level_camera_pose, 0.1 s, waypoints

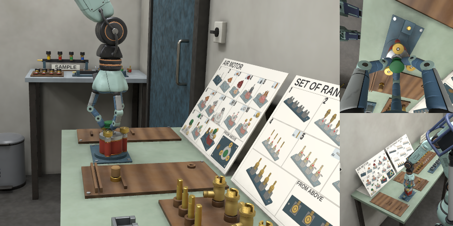R -154 275 1078, 0 100 0, 100 0 8, 25, tips 0 -19 145, 18 10 145, -18 10 145. Base. Camera 364, 1 22 98, 100 -4 0
R461569520500600500600500508025t500500500i500500500m500500500 B500500500

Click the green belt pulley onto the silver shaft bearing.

R461570520500600500600500508009t500531480i462479469m537478468
